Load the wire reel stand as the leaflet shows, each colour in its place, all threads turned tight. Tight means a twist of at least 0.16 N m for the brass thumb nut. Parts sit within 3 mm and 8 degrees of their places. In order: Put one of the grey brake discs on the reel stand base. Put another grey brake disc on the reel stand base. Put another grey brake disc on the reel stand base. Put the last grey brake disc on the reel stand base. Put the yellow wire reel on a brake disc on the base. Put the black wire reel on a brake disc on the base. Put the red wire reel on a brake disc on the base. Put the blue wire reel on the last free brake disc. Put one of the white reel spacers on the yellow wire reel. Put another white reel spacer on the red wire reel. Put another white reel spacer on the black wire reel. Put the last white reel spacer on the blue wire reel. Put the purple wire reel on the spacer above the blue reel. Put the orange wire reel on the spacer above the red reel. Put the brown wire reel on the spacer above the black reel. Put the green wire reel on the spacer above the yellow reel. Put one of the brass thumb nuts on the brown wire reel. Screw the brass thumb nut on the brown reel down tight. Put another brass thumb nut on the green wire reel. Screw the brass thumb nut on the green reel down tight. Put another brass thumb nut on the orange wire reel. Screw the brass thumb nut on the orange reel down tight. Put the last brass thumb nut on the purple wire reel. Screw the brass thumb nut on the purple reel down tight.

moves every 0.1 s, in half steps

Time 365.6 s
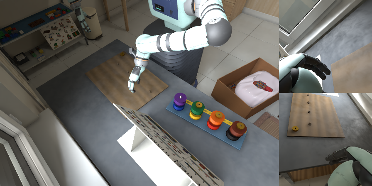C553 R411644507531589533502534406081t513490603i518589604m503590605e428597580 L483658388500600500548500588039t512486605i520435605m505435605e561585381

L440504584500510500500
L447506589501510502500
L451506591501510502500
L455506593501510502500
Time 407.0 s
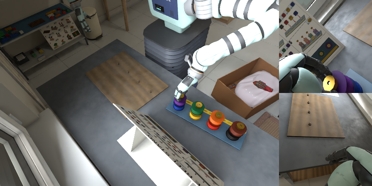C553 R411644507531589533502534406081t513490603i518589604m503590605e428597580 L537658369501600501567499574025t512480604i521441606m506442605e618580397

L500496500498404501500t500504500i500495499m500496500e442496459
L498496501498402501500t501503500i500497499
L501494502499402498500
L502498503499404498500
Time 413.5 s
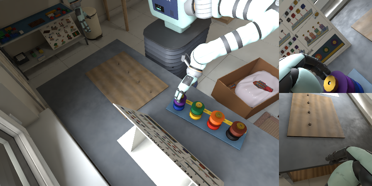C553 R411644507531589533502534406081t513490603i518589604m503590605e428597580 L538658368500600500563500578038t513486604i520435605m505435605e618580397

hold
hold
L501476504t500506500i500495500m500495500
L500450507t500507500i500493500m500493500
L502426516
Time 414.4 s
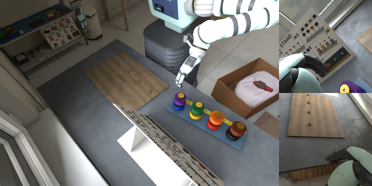C553 R411644507531589533502534406081t513490603i518589604m503590605e428597580 L538635374500600499563501578052t513493604i520428605m505428605e626580404

L502454516
L502476509
L502492503
hold
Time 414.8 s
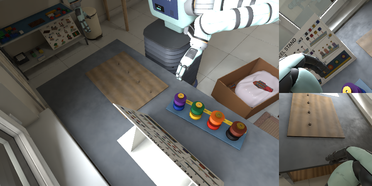C553 R411644507531589533502534406081t513490603i518589604m503590605e428597579 L538629376500600500563500578052t513493604i520428605m505428605e627580405

hold
hold
hold
hold
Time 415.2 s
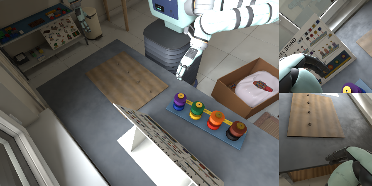C553 R411644507531589533502534406081t513490603i518589604m503590605e428597579 L538629376500600500563500578052t513493604i520428605m505428605e627580405

hold
hold
hold
hold
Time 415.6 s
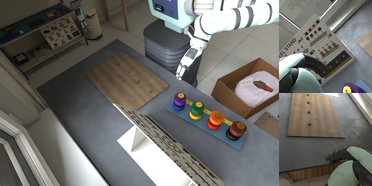C553 R411644507531589533502534406081t513490603i518589604m503590605e428597579 L538629376500600500563500578052t513493604i520428605m505428605e627580405

done
